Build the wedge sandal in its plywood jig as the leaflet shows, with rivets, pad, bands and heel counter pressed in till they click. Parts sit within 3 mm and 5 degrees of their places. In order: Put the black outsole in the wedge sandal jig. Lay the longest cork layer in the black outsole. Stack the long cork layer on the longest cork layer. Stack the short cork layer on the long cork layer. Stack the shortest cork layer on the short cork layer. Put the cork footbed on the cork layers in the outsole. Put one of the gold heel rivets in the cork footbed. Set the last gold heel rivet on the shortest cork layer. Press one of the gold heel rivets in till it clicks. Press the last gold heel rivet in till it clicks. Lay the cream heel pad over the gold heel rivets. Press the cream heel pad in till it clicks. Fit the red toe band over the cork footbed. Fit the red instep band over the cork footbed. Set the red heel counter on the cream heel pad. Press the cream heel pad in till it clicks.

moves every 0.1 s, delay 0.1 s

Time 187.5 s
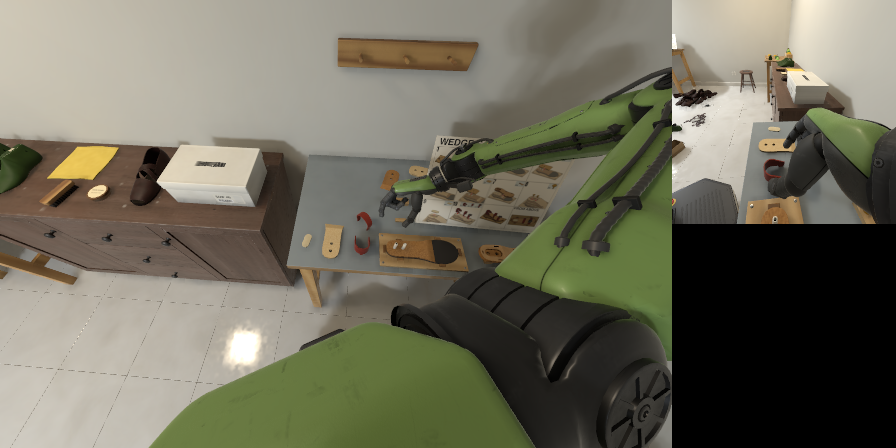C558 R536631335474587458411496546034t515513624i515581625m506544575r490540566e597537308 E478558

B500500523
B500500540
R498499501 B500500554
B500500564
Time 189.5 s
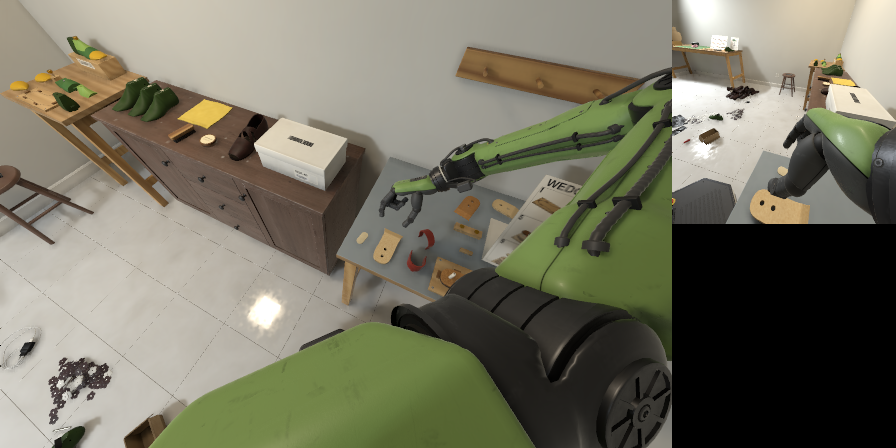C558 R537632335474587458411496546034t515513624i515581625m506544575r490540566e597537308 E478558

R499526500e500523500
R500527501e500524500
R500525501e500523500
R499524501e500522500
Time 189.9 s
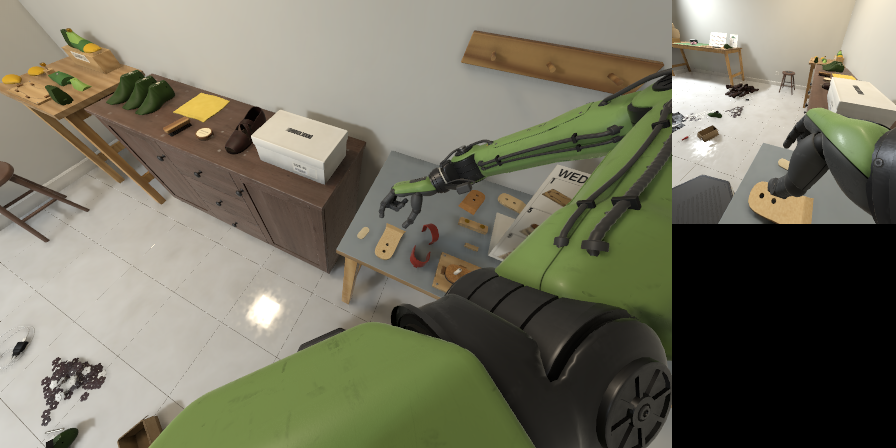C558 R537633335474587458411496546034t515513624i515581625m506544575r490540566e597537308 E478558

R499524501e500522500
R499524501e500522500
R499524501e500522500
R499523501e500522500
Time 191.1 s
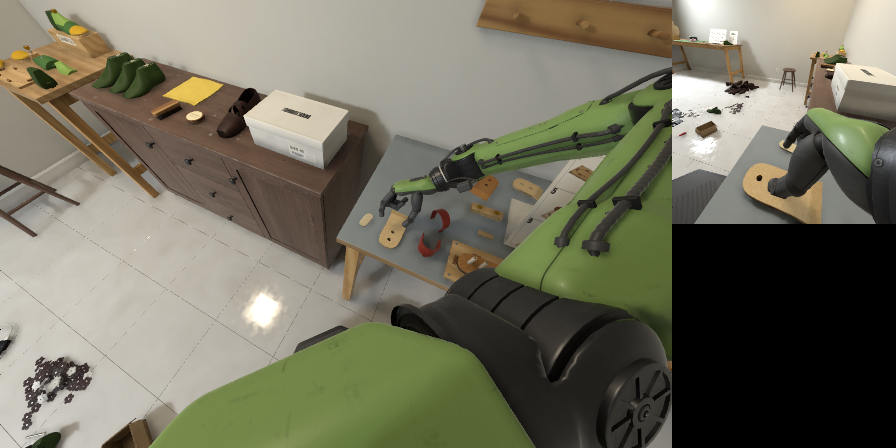C558 R537632335474587458411496546034t515513624i515581625m506544575r490540566e597537308 E478558

R506524488503502498500t500506500i500494500m500500499r500500499
R505524490504503497500t500501500i500499500r500500499
R502518495504503496500r499500500
R500512498503503496500r500500501
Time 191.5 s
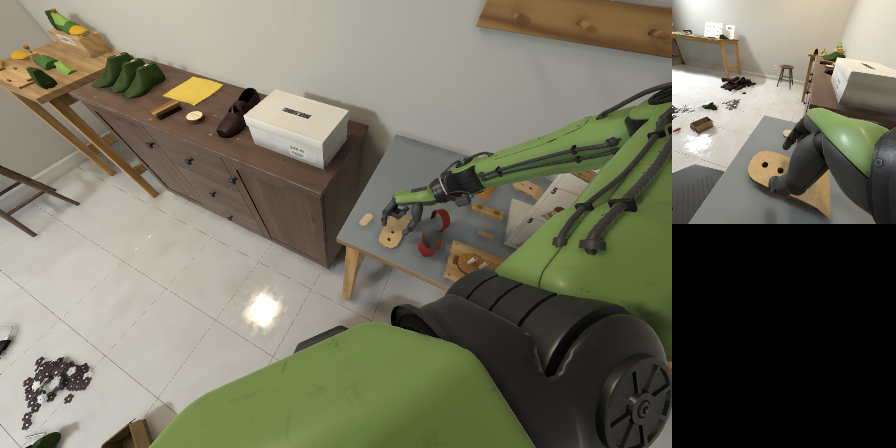C558 R538639332475589462412496548029t515516624i515577625m506544574r490540566e599541306 E478558

R499507499503502497500m500500501
hold
hold
hold
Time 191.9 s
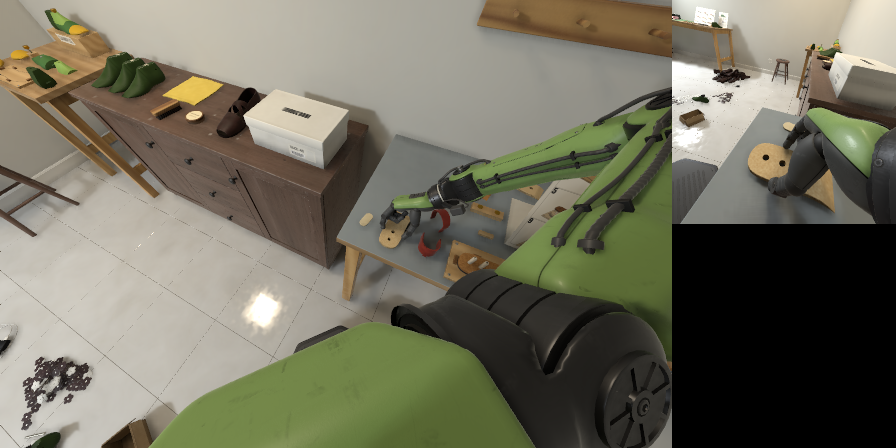C558 R539642332478591466414498551032t515514624i515579625m506544574r490540566e599542306 E478558

R500500500
Rt500504500i500496500
Ri500497500m500500499r500500499
Rt500508499i501493499m500500498r500500498
Rm500500497r500500497
Rt500508499i501493499m500500497r500500497
Rt500507500i501493500m500500497r500500497
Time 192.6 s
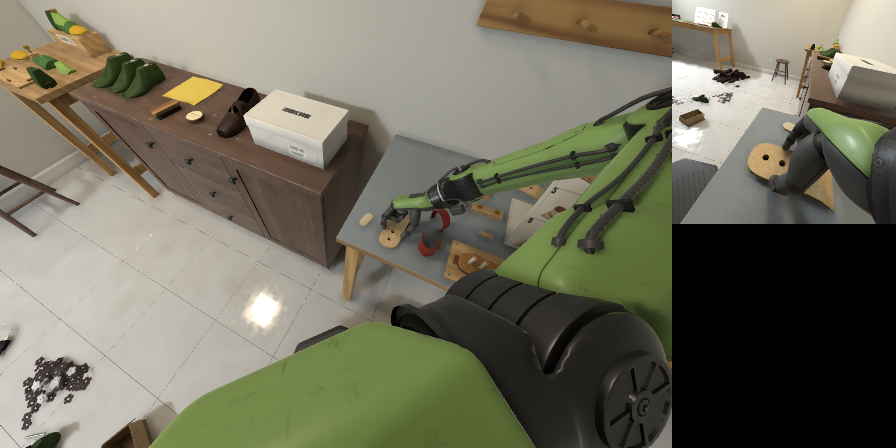C558 R539642332478591466414498551026t516519624i515576625m506544573r490540564e599542306 E478558

Rt499507499i500492499m500500497r500500497
Rt499508499i500491499m500500497r500500497
Rt500509499i501490499m500500497r500500497
Rt500510498i501489498m500500497
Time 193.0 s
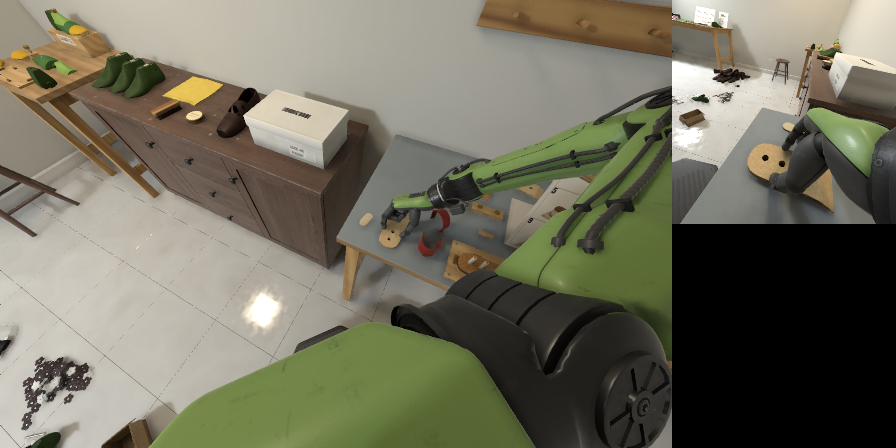C558 R538642332478591466414498550024t516520624i515575625m506544569r490540561e599541306 E478558

R501498499m500500497r500501498e501497499
R501492499e501491500
R500485499m500501498r500501498e500485500
R499479499e500480500
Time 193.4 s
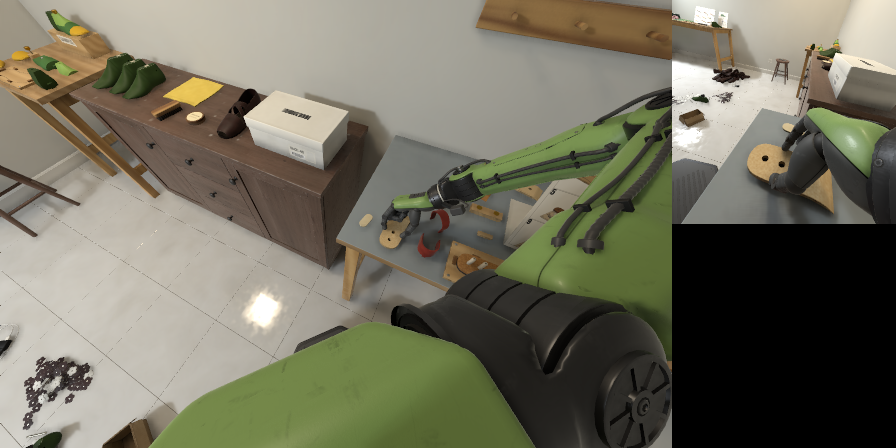C558 R539642332478592466414498551025t516520624i516574625m506544565r490541558e599542306 E478558

R499473499e499477501
R500470500m500500499r500501499e499476501
R501474500e499477500
R502475498e500478500
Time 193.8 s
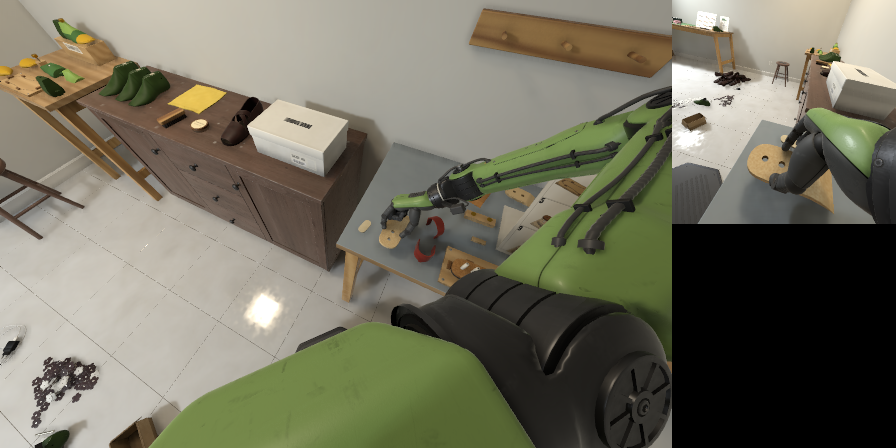C558 R538641332477591465414498550025t516520624i515574625m506545564r490542556e599541306 E478558

R501475497e500478500
R501475498e500478500
R501475499e499477501
R501475499e500478500
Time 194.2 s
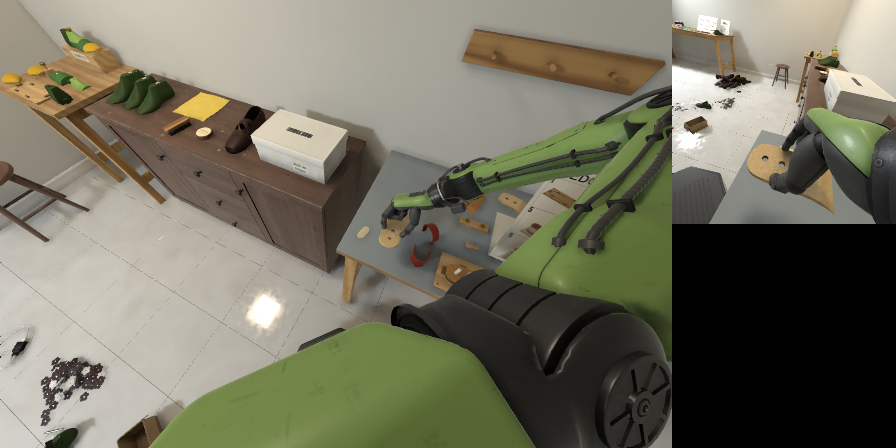C558 R538641332477591465413497550025t516520624i515574625m506545563r490542556e599541306 E478558

R501475498e500478500
R501476498e500478500
R501476498e500478500
R501477498e500478500
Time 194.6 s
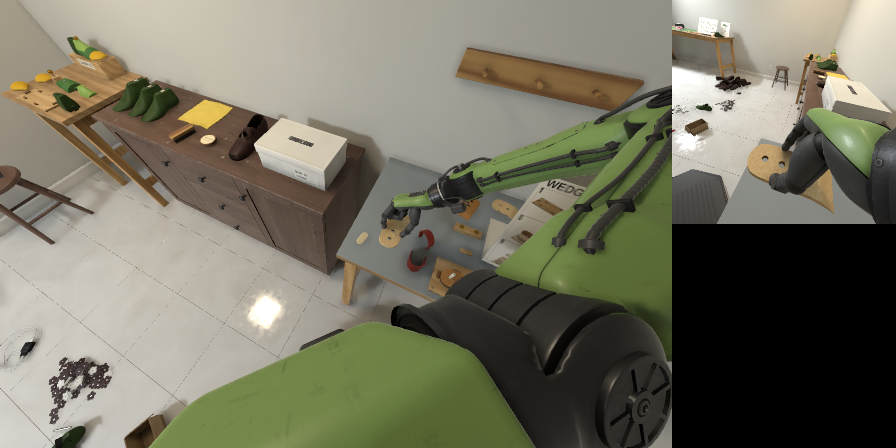C558 R538641332477591465414498550025t516520624i515574625m506545563r490542556e599541306 E478558

R501481498e500479500
R501488499e500486500
R500495500
hold
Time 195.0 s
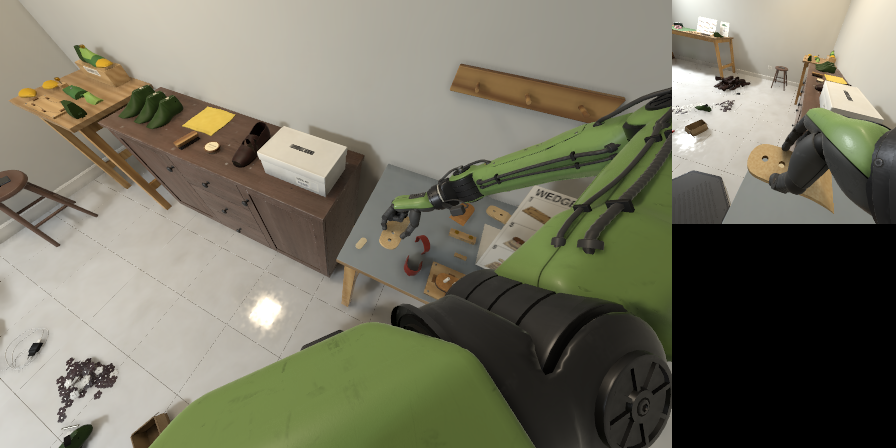C558 R539643332478592466414498551025t516520624i515574625m506545563r490542556e599541306 E478558

hold
hold
hold
hold
